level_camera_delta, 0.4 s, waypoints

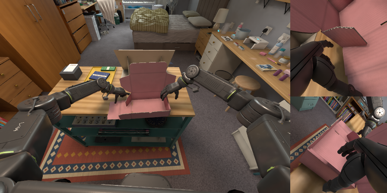R 149 500 416, -3 100 0, -99 -3 -11, 73, tips 13 -3 104, 18 82 105, 4 84 106, -11 82 103, -23 85 87. L -162 590 485, 6 100 2, -92 7 -38, 77, tips 23 17 99, 20 -111 90, 7 -34 69, -9 -29 65, -17 -28 58. Base. Camera 1401, 0 76 65, 100 0 0

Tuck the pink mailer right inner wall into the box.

R463502503499532491499t500500500i500500500m500499500r500501500l500498501 L453478482501499497503t488515489i498501499m496424523r499420523l491426514 B500500500
